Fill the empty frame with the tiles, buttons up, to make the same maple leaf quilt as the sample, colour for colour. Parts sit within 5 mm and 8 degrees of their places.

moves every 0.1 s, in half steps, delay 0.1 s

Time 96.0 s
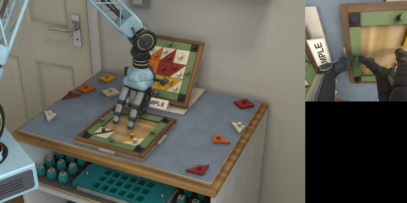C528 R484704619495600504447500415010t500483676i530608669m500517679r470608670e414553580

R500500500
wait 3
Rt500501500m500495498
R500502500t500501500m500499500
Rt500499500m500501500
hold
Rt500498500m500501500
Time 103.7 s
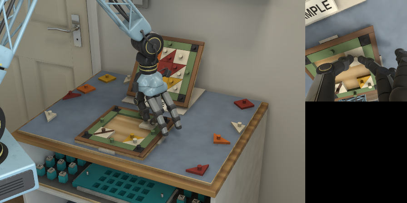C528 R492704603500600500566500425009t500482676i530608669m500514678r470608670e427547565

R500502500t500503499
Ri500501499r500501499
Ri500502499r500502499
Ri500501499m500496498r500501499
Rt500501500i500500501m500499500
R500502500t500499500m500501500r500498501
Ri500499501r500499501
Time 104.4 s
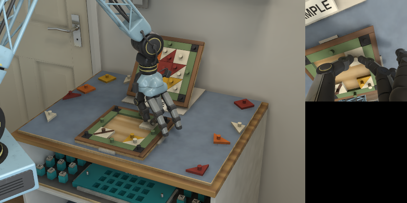C528 R492704603500600500566500425010t500482676i530610668m500515678r470609669e427547565

Rt500498500m500501500
Rt500498500i500499500m500501500
Rt500496500m500503500
Rt500494500m500505500
Rt500494500
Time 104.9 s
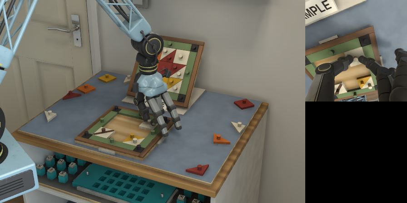C528 R492704603500600500566500425014t500480676i530608669m500517678r470608670e427547565

Rt500494501m500505500
hold
Rt500496501
Rt500499500i500517488m500501500r500517487
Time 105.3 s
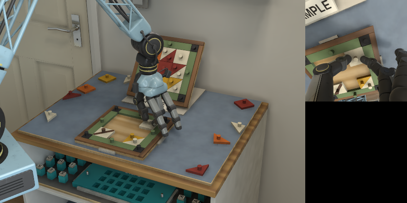C528 R492704603500600500566500425023t500475676i530608669m500522678r470608670e427547565

Rt500502500i500516488m500496499r500516488
R500498500t500504499i500508494m500494498r500508494
R500488500r500496503
R500474500t500503499i500497502m500496499
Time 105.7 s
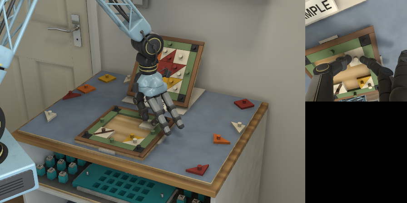C528 R492704603500600500566500425017t500477675i530616664m500518677r470619661e427547564

R503466501500498500500t500500501i500505496m500503501r500505495
R509468500500496500500i500508494
R527480496500490500500t500499501
R547492496500480500500r500504497
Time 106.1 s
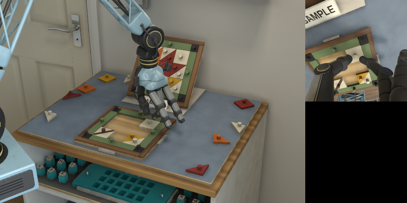C528 R493698603500600500567500426019t500477676i530619662m500519677r470622658e425544562

R573500495500470500500i500505496
R596502493498460501500
R610500491498454501500
R617500490500452500500
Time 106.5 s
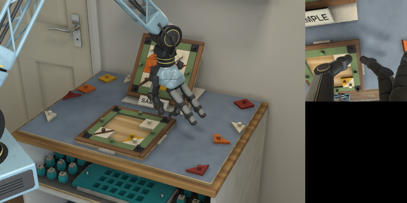C528 R509698602500600499583500444020t500477676i530623658m500520678r470625656e434548561

R619500491502452499500i500502498
R619500491501450497500
R619500491501450497500
R617500490500450500500
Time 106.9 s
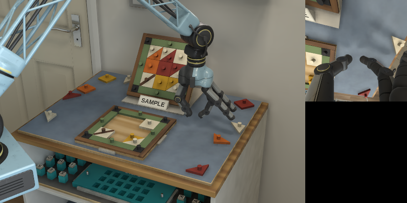C528 R537698600500600500598500481020t500477676i530623659m500520678r470625657e454560558

R618502490500452500500i500503497
R617506490501452497500
R600506493501458497500
R583506495501464497500
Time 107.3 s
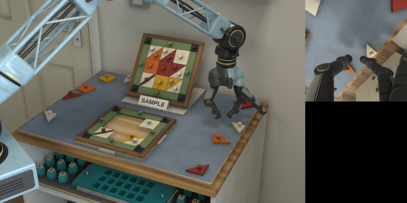C528 R560698599499600500599501514020t500477676i530623659m500520678r470625657e469573554

R560504497499474498500
R540502497500484500500
R518500501502494499500
R506500499
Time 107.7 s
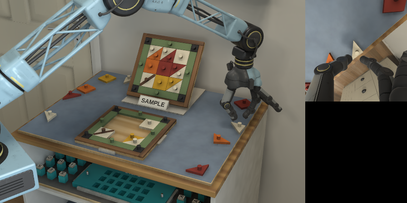C528 R569699598499600500596501528020t500477676i530622659m500520678r470625657e475580553

hold
hold
R499520507
R499536512t500502500i500502498m500499501
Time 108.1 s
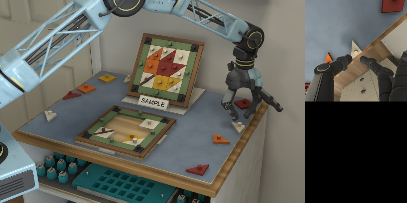C528 R569700598500600500596500527020t500477676i530622659m500520678r470625657e476580553

R500542509t500506500m500496501
R502530504
R499518498t500506500m500494500
R498512501t500506500m500494500
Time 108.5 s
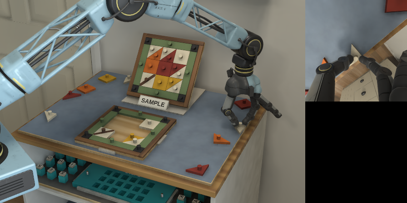C528 R569707600500600500596500527011t500482676i530621660m500517678r470625657e477584554

Rt500501499m500497499
Rt500504498i500501499m500494497r500496504
R500506500i500498501m500494497r500493506
R500502500i500497503r500493506
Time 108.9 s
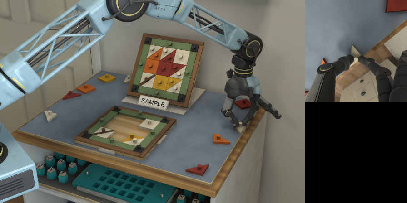C528 R569707600500600500596500527010t500483676i530620661m500516678r470622659e477584554

R500492500i500497502m500495499r500494505
R499478498i500499501r500494505
R496462500
R490454498500504500500i500496503r500497502
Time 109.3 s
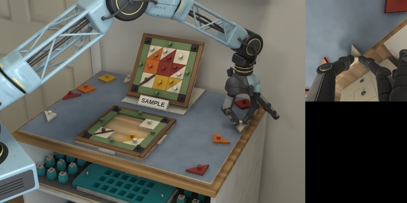C528 R569703600500600500596500527010t500483676i530617664m500516678r470615665e476582554

R472454497500514500500i500498501r500500499
R450460492500526500500
R420474488500540500500i500499500
R398490483498552501500i500496503
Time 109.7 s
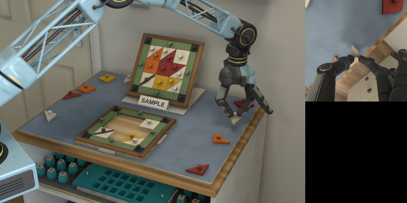C528 R559696598501600500599499510010t500483676i530614666m500516678r470610669e468570554

R381498480499560503500i500494504r500505496
R374500481501562502500
R372498480501564502500
R372500480501564502500
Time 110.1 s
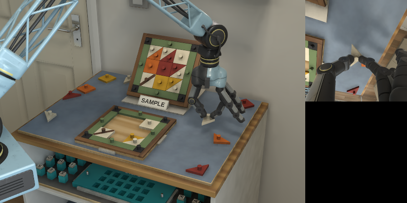C528 R534695594500600501594500467010t500483676i530608669m500516678r470610669e451555555

R372500480499564503500
R372502480499564503500
R372504480499564503500
R376506480499564503500
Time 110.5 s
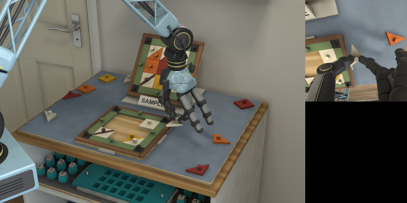C528 R508696590500600501569500428010t500483676i530608669m500516678r470610669e433545556

R391506482498556501500
R407506485498546501500
R434506491501534502500
R457504493501522502500
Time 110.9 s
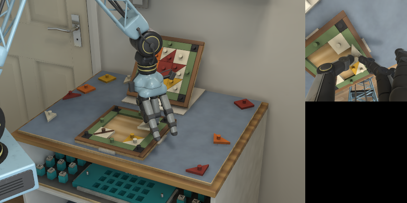C528 R488697586501600500541500409010t500483676i530608669m500516678r470610669e420539555

R481502498
R494500501498502501500
hold
R500500500
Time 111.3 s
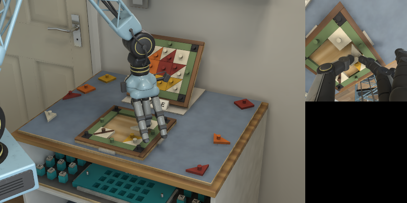C528 R486697586500600500536500407010t500483676i530608669m500516678r470610669e419538555

R500502500
R496514502500502500500
R495528504500504500500
R497532503500504500500
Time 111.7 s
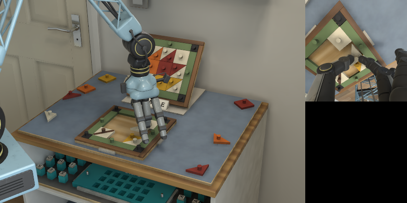C528 R486699586500600500536500407010t500483676i530608669m500516678r470610669e419539556

R501526502
R503514497
R506508495
R505504497
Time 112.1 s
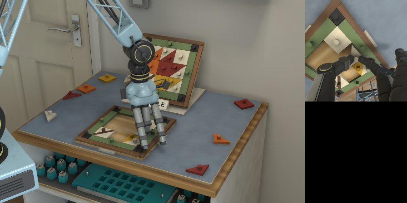C528 R486704586500600500534500406010t500483676i530608669m500516678r470610669e422542559

R504506498
hold
hold
Rt500503499m500496499r500504497
Rt500501500m500499500r500502499
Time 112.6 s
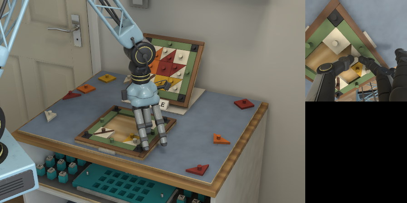C528 R486704586500600500534500406010t500483676i530608669m500516678r470610669e423542559

R500502500t500499500m500501500r500501500
hold
Rt500499500m500502500
Rt500499500
Rt500497500m500504501
Rt500495499m500505500
Rt500496500m500506501
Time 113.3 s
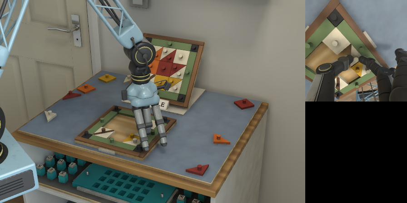C528 R486704586500600500534500406015t500479676i530608669m500518678r470609669e423542559

R500500500t500498500m500506501
Rm500505501
Rm500505501
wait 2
R500498500m500502501
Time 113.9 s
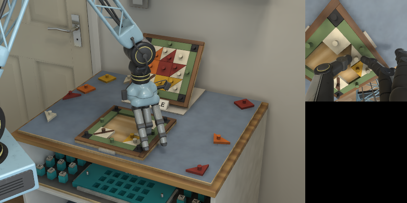C528 R486704586500600500534500406022t500477676i530608669m500523678r470609669e423542559

R500488500m500501501
R500476500m500499500
R498468501i500507495m500497500r500507495
R494468505500498500500i500512492m500497499r500511491
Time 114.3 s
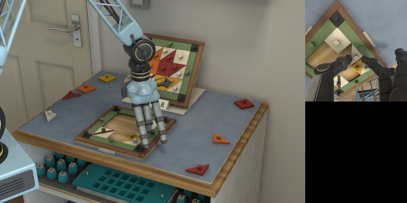C528 R486701586500600500534500406023t500477676i530608669m500523679r470609669e421541558

R481480522500492500500i500513490r500510492
R467492537500488500500i500510492r500509492
R448500559498480501500i500506495r500509492
R431500576500474500500i500504497r500509492
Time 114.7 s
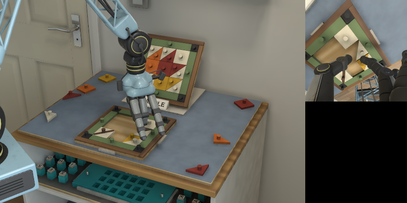C528 R480698593500600500542500409020t500477676i530623659m500521678r470617664e416539558

R421500587500470500500r500507494
R417500593501468502500r500507494
R416500596501468502500r500503497
R415500594500468500500r500505496
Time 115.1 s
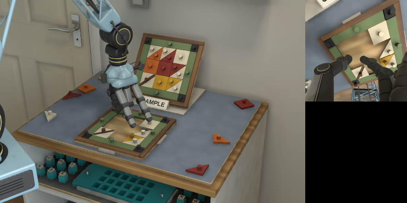C528 R466698609500600500559500419020t500477676i530625657m500521678r470622660e410539561

R415500592500468500500r500502498
R416500596501468502500
R416500596501468502500
R415500594503468501500
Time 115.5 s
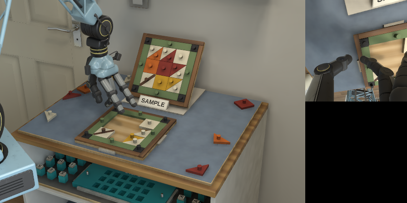C528 R448698629500600499576500435020t500477676i530624657m500521678r470624657e403541568

R415502594502468499500
R417502593500468500500
R415504594500468500500
R416504591503470501500
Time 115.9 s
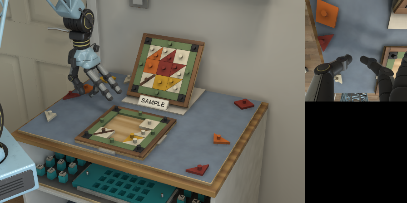C528 R429698651501600499590499456020t500477676i530624657m500521678r470624657e395546577

R427504580503472501500
R441504567501476502500
R456504549501484502500
R472502530501490502500e501510513
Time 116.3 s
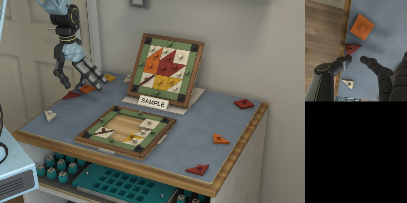C528 R417699664500600499596500471020t500477676i530624657m500521678r470624657e392550583

R486500513e503504503
Re504500498
R500498500502500499500
hold
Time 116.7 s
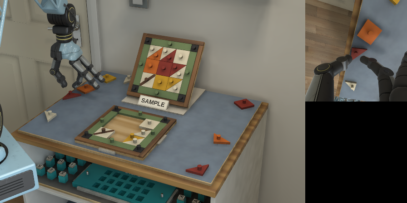C528 R414699667500600500597500474020t500477676i530624657m500521678r470624657e391551585

hold
R502520499
R502536499t500502500m500499500
R502542499t500505500m500495500
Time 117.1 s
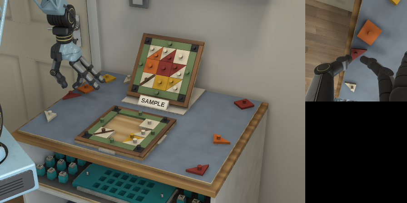C528 R414702667500600500597500474020t500477676i530624657m500521678r470624657e391552585

R502532499t500505500
R502518499t500505500m500495500
R500508500t500505500m500495500
Rt500501500
